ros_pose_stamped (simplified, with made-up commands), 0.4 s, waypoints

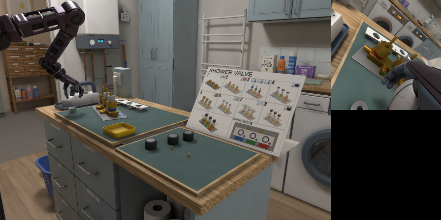R 256 -413 102, -1 -1 -100, 6 -100 1, 46, tips 13 10 104, 20 69 105, 6 69 105, -8 34 56, -18 33 50. Base. Camera -1066 -524 372, 93 -26 -27, -27 -96 0
pose: {position: {x: 0.2556, y: -0.4134, z: 0.1016}, orientation: {x: 0.999, y: 0.032, z: -0.003, w: 0.003}}
gripper: {position: 0.0462}
thumb: {thumb_x: 0.0127, thumb_y: 0.0099, thumb_z: 0.1044}
index: {index_x: 0.0200, index_y: 0.0686, index_z: 0.1053}
middle: {middle_x: 0.0058, middle_y: 0.0689, middle_z: 0.1051}
ring: {ring_x: -0.0085, ring_y: 0.0337, ring_z: 0.0556}
little: {little_x: -0.0181, little_y: 0.0328, little_z: 0.0502}
base: {forward: 0.0000, left: 0.0000, turn_left: 0.000}

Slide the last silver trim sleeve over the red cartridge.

pose: {position: {x: 0.2604, y: -0.3980, z: 0.0400}, orientation: {x: 0.992, y: 0.129, z: -0.002, w: 0.000}}
gripper: {position: 0.0464}
thumb: {thumb_x: 0.0127, thumb_y: 0.0097, thumb_z: 0.1044}
index: {index_x: 0.0200, index_y: 0.0684, index_z: 0.1054}
middle: {middle_x: 0.0057, middle_y: 0.0683, middle_z: 0.1052}
ring: {ring_x: -0.0085, ring_y: 0.0336, ring_z: 0.0556}
little: {little_x: -0.0177, little_y: 0.0329, little_z: 0.0497}
base: {forward: 0.0000, left: -0.0001, turn_left: 0.000}
